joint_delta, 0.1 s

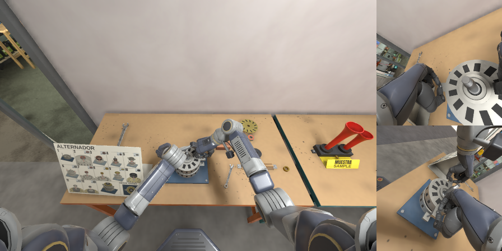R joints 16 31 -34 64 53 -85 -83, 478 -72 119, 0 -1 -100, -9 100 -1, 0, tips 17 34 106, 19 56 108, 6 43 72, -10 40 63, -21 40 57. L joints 5 13 -41 86 -25 -81 67, 475 94 118, -1 0 -100, -87 -50 1, 0, tips 18 -35 106, 19 -56 108, 7 -44 71, -10 -40 63, -21 -39 57. Torso joints 804. Base. Head 0 50. Camera 111 0 811, 64 0 -77, 0 -100 0

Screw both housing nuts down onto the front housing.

R525401525619404592696499t501504498i501494497m500500497r500500498l500500499 L591435511553584654187501t500498499i501505498m500500498r500499498l500499498 B500500500
